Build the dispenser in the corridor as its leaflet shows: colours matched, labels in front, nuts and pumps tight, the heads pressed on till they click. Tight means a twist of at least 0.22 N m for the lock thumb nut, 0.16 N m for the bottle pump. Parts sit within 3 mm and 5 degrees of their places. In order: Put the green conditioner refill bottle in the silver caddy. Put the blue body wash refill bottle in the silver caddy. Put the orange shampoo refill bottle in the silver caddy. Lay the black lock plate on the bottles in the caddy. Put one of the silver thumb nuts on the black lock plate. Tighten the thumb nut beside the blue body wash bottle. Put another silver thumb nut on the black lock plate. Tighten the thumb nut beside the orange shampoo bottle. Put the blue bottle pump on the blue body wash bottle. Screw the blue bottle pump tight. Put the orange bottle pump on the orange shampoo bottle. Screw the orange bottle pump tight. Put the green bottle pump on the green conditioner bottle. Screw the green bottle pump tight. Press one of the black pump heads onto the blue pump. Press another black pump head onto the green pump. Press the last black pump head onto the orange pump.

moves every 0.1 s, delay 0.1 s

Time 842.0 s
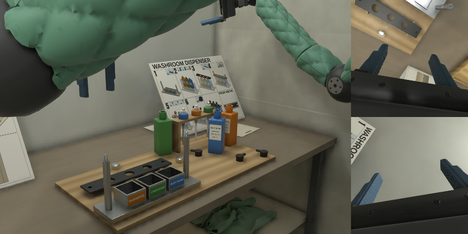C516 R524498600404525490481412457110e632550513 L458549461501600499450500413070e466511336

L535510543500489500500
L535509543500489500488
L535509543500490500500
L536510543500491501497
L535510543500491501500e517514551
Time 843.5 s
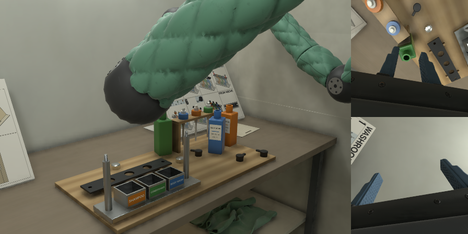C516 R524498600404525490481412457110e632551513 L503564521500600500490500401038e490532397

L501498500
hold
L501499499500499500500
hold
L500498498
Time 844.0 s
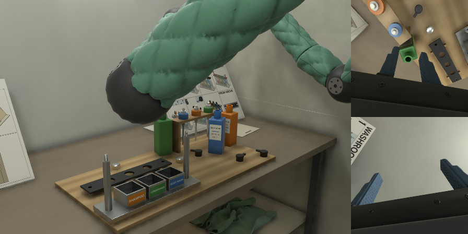C516 R524498600404525490481412457110e632550513 L503564521500600500490500400038e490532397

Le498496505
hold
L495502498
L488508498
L479516498
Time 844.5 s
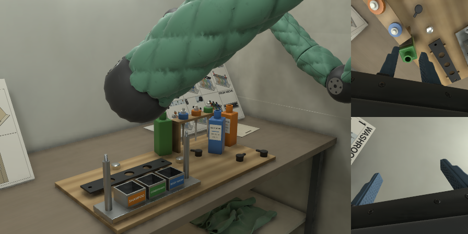C516 R524498600404525490481412457110e632551513 L503564521500600500490500400038e489531397

L472523497
L474526497501500500500
L486524497
L496521498
L501516499
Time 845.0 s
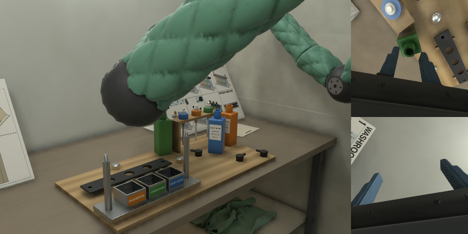C516 R524498600404525490481412457110e632551513 L492575521500600500490500400038e489532394

L501511499500500500462
hold
L500500499
hold
hold
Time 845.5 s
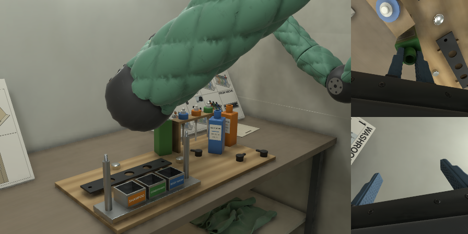C516 R524498600404525490481412457110e632551513 L492581521500600500490500400021e490534394

hold
L500493496500502500500
L500482493500504500500e493491502
L499475482501509500500
L497476463500516500500
L496482447500523500500
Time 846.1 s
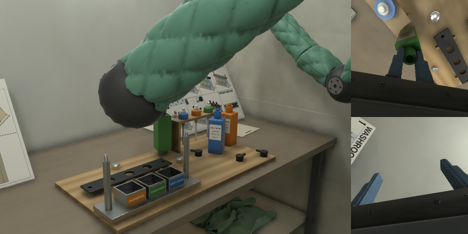C516 R524498600404525490481412457110e632551513 L492575518500600501484501401021e487532391

L496484442500527500500
L496486441500529500500
L496488442499531499500
L496489443499531499500e479479452
L496488442499532499500e480476451
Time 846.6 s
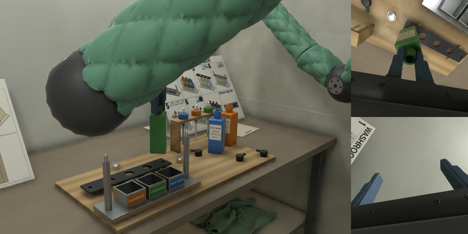C516 R524497600404525490481412457110e632551513 L490568490500600501441501419021e475526365

L496487441499532500500e482475449
L497488440499531500500e486475449
L497490441500528500500e489474449
L497492442500525499500
L498501454499519499500
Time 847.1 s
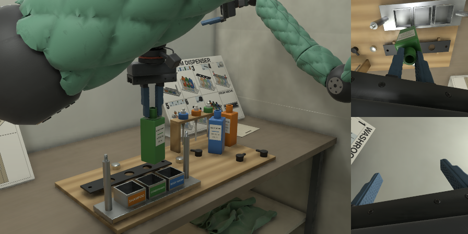C516 R524497600404525490481412457110e632550513 L488562461500600501408500461021e467513336

L499512472499513500500
L501516490499507500500
hold
L501501500
hold
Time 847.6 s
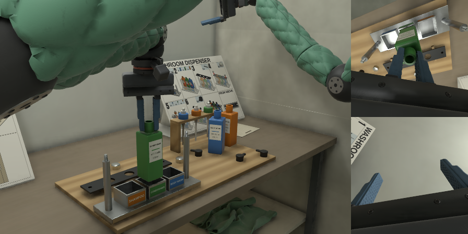C516 R524498600404525490481412457110e632550513 L487567448501600500402501481021e467508323

hold
hold
hold
L502497500
L503496501
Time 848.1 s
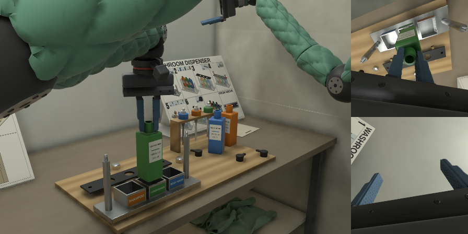C516 R524497599404525490481412457110e632550513 L487567448501600500402501481021e467508323

hold
L502498500
hold
hold
L502499500
L503501500501499500500
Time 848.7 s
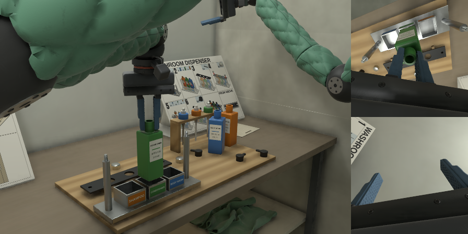C516 R524498600404525490481412457110e632550513 L487566448501600500402501481021e467508323

L503506501
L502510500500499501500
L502513500
L501515500
L502515500
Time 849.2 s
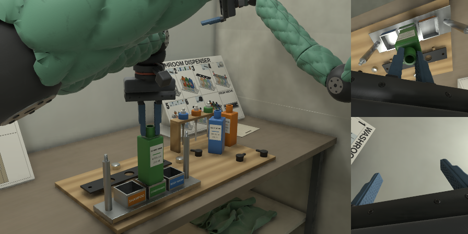C516 R524498600404525490481412457110e632550513 L488570448500600500402500479021e468510323

L502514500
L502509500
hold
hold
L502499499500500500515
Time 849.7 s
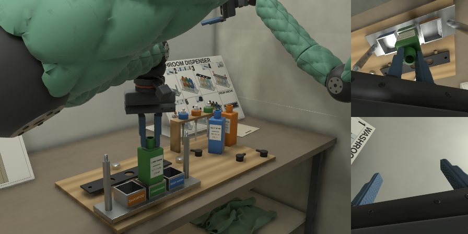C516 R524498600404525490481412457110e632550513 L488577448500600500402500479021e469512323

L502498499500500500512
L503495498
L503485500
L505477504
L513477518
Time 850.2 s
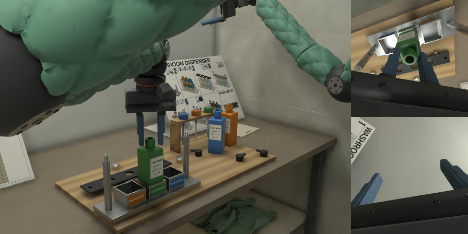C516 R524498600404525490481412457110e632550513 L488575448500600500402500479033e469511323

L523482533500500499500
L530489545
L531494548e504518559
L531497547
L531496546500500501503
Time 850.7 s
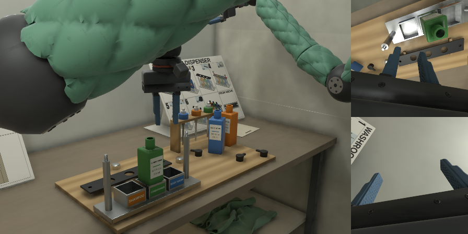C516 R524498600404525490481412457110e632550513 L498568464501600500402501479033e469517341

L531496546
L531496545500500500504
L531497545
L531497545
L529497546
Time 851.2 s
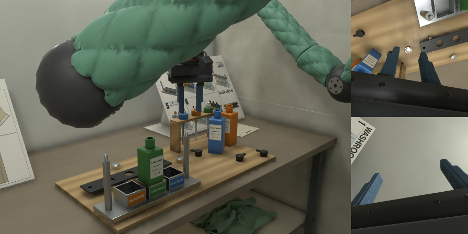C516 R524498600404525490481412457110e632550513 L514567488501600500402501479037e475524369

L529496546
L530497545e519501554
L531497545
L529500544
L527505539
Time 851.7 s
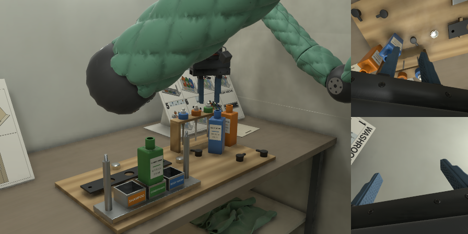C516 R524498600404525490481412457110e632551513 L529566513501600500402501479037e484526396

L517512525
L508517511
L501513501
hold
L499499498
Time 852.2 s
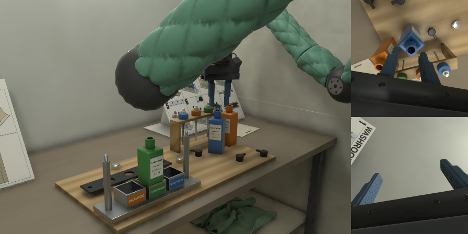C516 R524498600404525490481412457110e632551513 L537572525501600499402501479037e492529407

hold
hold
hold
hold
L499499498
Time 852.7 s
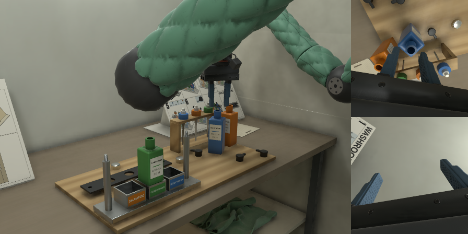C516 R524498600404525490481412457110e632551513 L536572525501600500402501479037e492529407

hold
hold
hold
hold
L499505498
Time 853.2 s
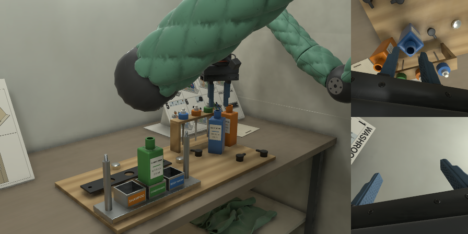C516 R524498600404525490481412457110e632551513 L536572525501600500402501479037e492529406

L498511498
L499514498
L500513498
L500512498500500501500
L500510499500500501463
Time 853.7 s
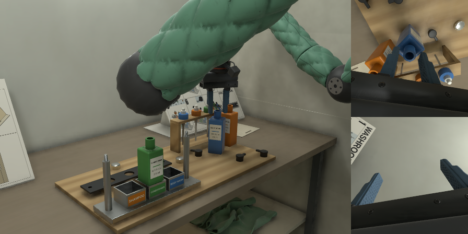C516 R524498600404525490481412457110e632551513 L536578524501600500402501479037e493531405

L500505499
hold
hold
hold
hold
L500496499
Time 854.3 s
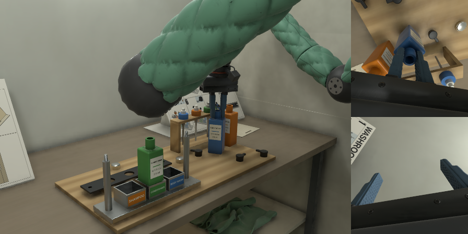C516 R524498600404525490481412457110e632551513 L535581524500600500402500479021e494531405

L500487498500498500500
L498475495500496500500e495492504
L492463485500492500500e489491495
L486457475500488500500e485492485
L482461465500484499500e484496476
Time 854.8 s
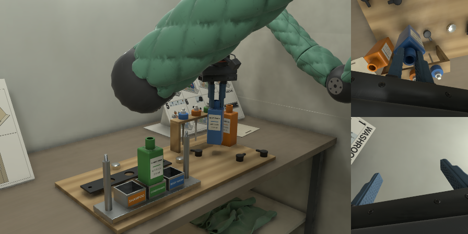C516 R524498600404525490481412457110e632551513 L533570521500600500404500471021e491529404

L478466459500482500500e476488471
L476469455500481500500e468479467
L475470455499481500500e463468467
L475471454499479499500e467471464
L476471456499479499500e469468463
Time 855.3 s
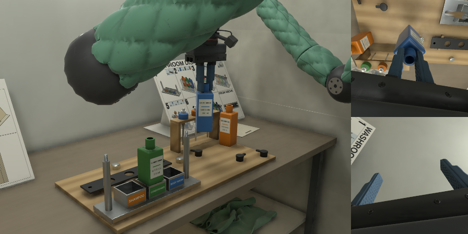C516 R524498600404525490481412457110e632551513 L522554500499600500418500443021e477521387

L476471455500479500500e475474461
L475472455500479500500e480478459
L475475453500479500500e478473456
L474479453499480499500e481472456
L473489452499481499500e488481450
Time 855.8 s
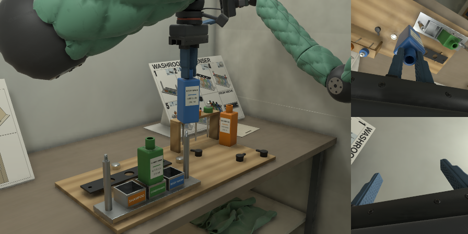C516 R524498600404525490481412457110e632551513 L508539475500600500448500415021e462504359

L474502453500482500500e496492448
L481522463500484500500e502502457
L487539474500486500500
L495550488499491500500
L499551496500495501500
